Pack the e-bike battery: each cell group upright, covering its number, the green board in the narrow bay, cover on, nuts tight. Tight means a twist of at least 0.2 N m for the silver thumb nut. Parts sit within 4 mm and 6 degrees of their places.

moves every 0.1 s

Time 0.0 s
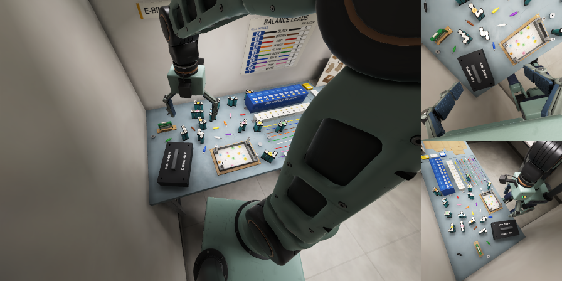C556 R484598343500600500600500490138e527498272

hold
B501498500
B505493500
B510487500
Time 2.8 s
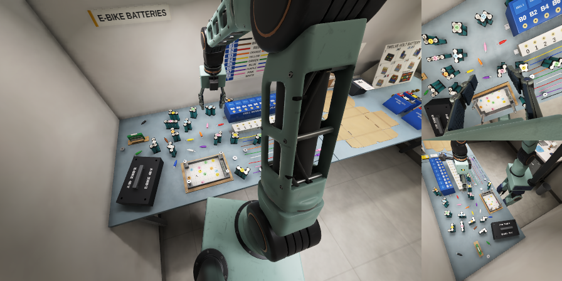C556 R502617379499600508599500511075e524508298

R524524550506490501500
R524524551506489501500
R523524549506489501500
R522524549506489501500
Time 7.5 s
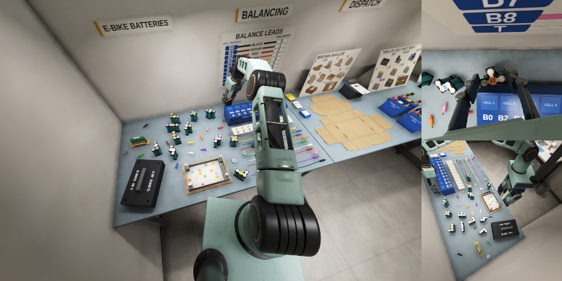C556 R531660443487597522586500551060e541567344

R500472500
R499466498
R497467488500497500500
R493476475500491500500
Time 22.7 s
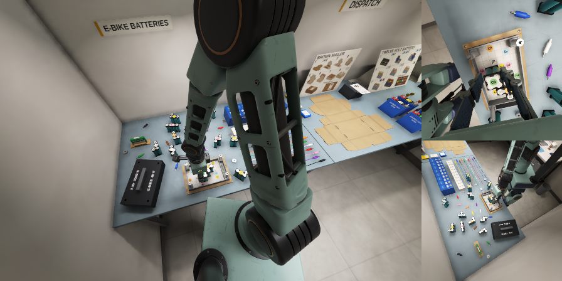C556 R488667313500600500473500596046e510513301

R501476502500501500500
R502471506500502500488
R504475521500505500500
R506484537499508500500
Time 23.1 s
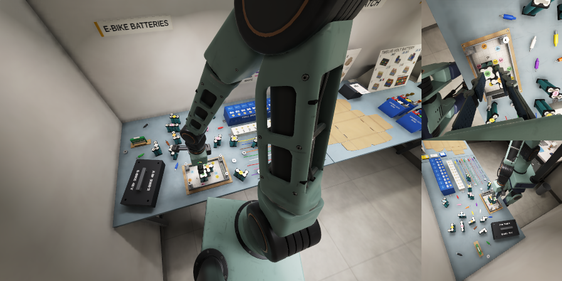C556 R488656318500600501476499597034e520507296

R508493550499511500500
R510498556500512500500
R511500558500514500500
R510501559501515500500
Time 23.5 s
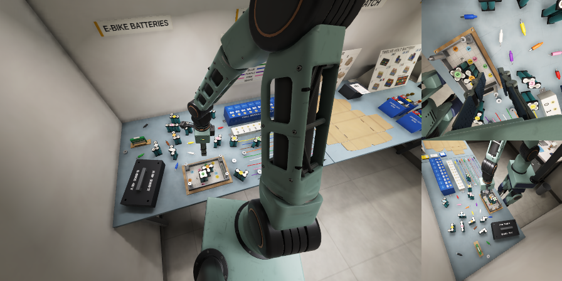C556 R493654344500600499497501600034e526512305

R510501560501515500500
R510501559501515500500
R511501559501516500500
R511500560501517500500
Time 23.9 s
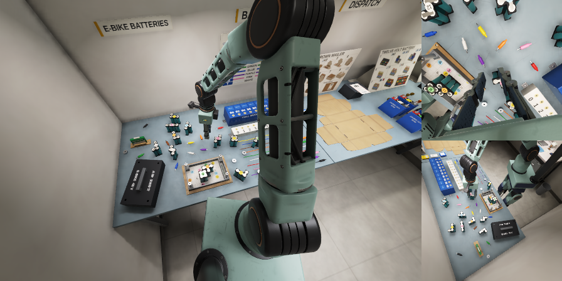C556 R497654369500600499521501598034e529520316

R510500560501516500500
R509501559501515500500
R510501558501515500500
R510500558502514500500
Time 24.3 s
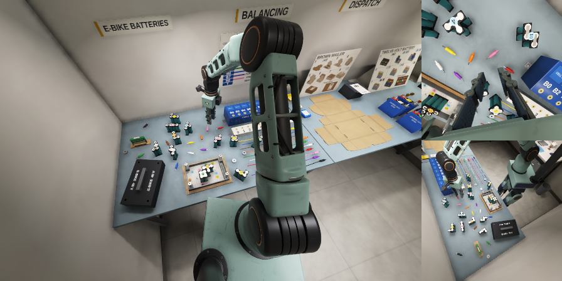C556 R501655392500600498541502591034e529533328

R510500557502512500500
R509501555502511500500
R507503547501509500500
R505504538501507500500
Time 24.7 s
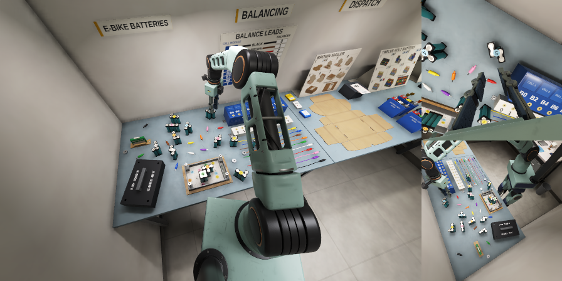C556 R506656417500600498556501583034e528551338

R504509529502504500500
R503514519
R502514510
R500511504
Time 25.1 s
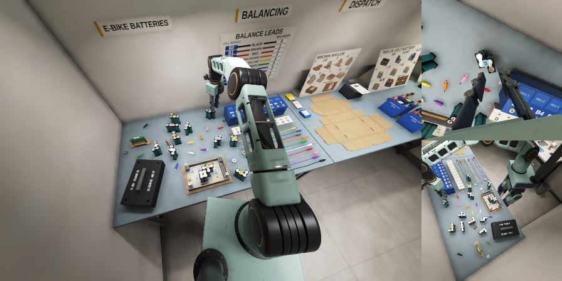C556 R507661424500600500558500581034e526564343

R500506501
hold
hold
hold
hold
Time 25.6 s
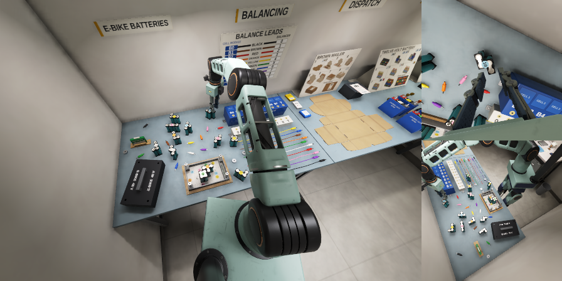C556 R507662424500600500558500581034e526565343

R500504501500501500500
R499509501
R499514500
R500516500
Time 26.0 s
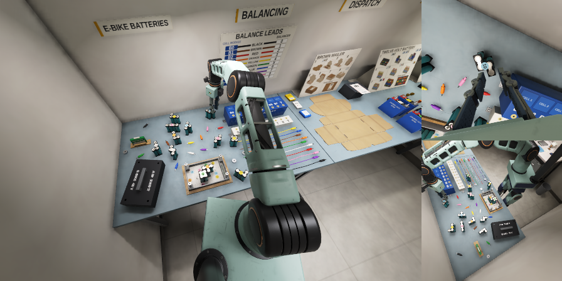C556 R507665424500600500559500581034e526567343

R500513500
R500508500
R500503500
hold
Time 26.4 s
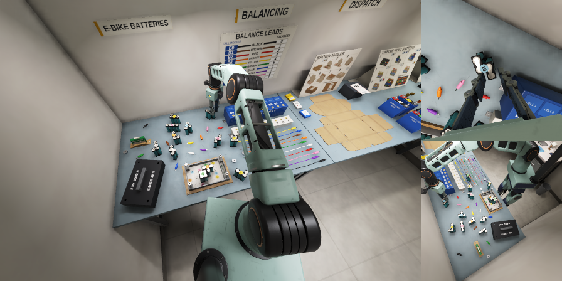C556 R507670424500600500559500581034e526569344

R500500500500500500475
hold
hold
hold
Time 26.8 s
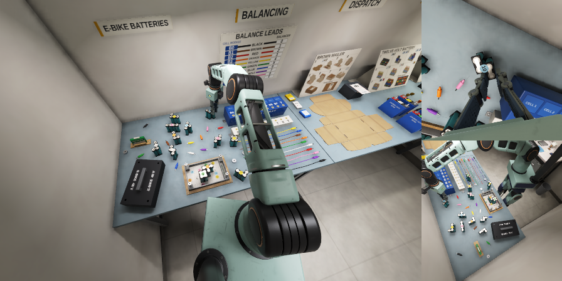C556 R507670424500600500559500581019e526569344

hold
hold
hold
hold
R500493500
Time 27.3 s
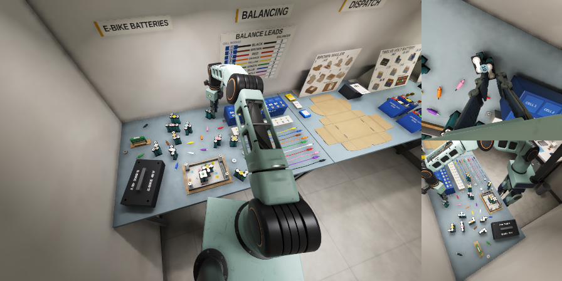C556 R507670424500600500559500581019e526569344

R500484500
R500471500
R500462500
R500457499
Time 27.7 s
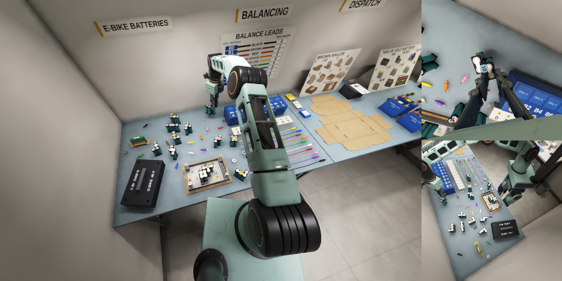C556 R507656424500600500559500581019e526563342

R500459495
R500469482500498500500
R501479467500495500500
R501489452499490500500
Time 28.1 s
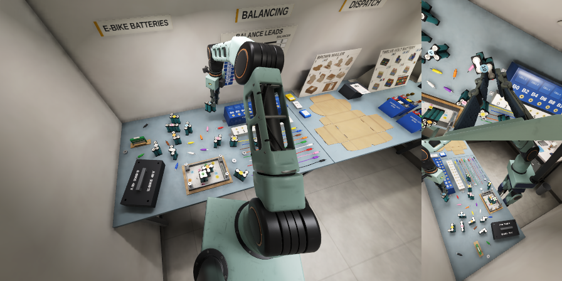C556 R507644414500600501554499584019e528546336

R501495443499487500500
R502500440499485500500
R502500439499484500500
R502500437498482500500
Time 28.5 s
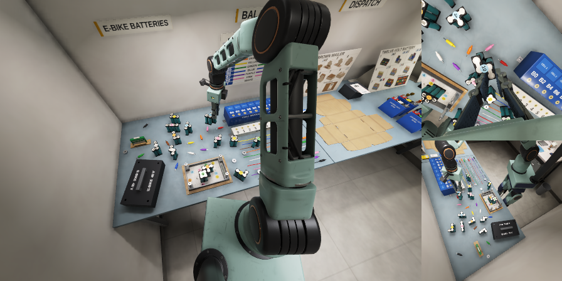C556 R508644388500600502533498594019e533525322

R502500438498481500500
R501500439499481500500
R501500440499481500500
R502500438498482500500
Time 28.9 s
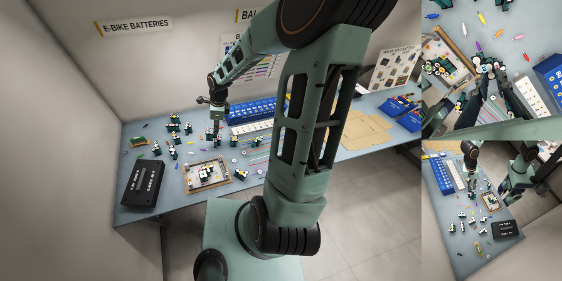C556 R508644361500600502505498600019e536512307

R502500439498482500500
R502500439499483500500
R501500442499485500500
R501500449499489500500
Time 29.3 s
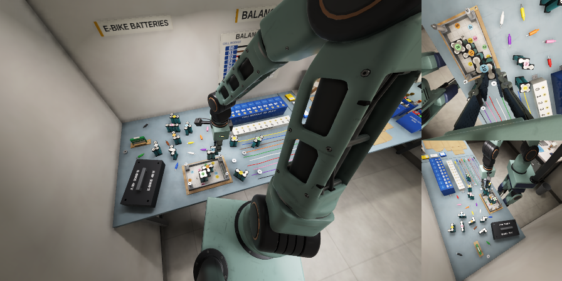C556 R509644335499600502481498598019e537504292

R501502457498491500500
R500505468498494500500
R500507478499497500500
R500509488
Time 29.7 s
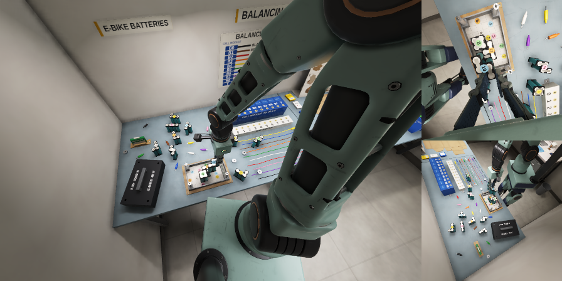C556 R509646323500600501474499597019e536501285

R500509494
R500506498
hold
hold
hold
